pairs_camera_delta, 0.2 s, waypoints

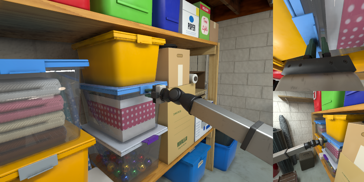R 68 9 849, -71 -9 69, 3 99 16, 19. Camera 749, -4 -99 -16

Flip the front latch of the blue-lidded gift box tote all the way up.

position x=+0 y=+0 z=+0 rotation rx=+0.1 ry=+0.0 rz=+0.0 grip=-13
